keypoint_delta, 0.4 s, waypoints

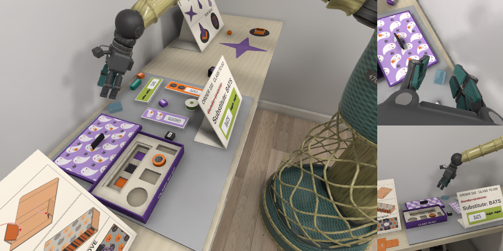R -294 441 621, -49 85 -21, -40 0 92, 58. Base. Camera 561, -1 71 70, 100 2 0

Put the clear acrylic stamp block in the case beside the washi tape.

R490536514500499500499498500 B500500500
